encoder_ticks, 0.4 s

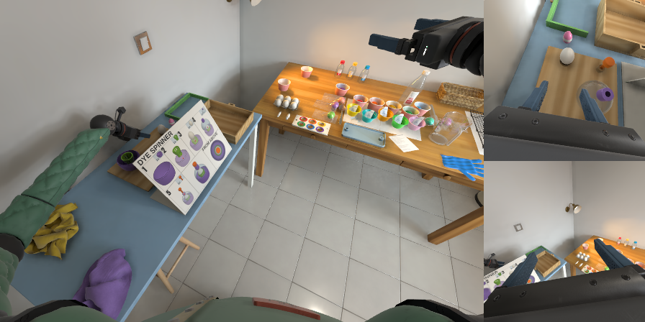R joints 16 83 -1 143 40 -43 -132, 636 -342 641, 93 32 -16, 34 -93 14, 110. L joints 26 46 -24 83 -118 54 -18, 895 496 106, 59 -28 -76, -42 -91 0, 62. Torso joints 847. Base. Head 0 50. Camera 138 0 802, 64 0 -77, 0 -100 0
2233,2997,2041,3670,2507,1564,552,110,2342,2571,1777,2991,704,2658,1847,62,847,0,0,2048,2047,2614

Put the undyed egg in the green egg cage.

2229,2999,2045,3671,2506,1565,554,110,2467,2478,1732,2835,718,2677,1741,62,847,0,0,2048,2047,2614
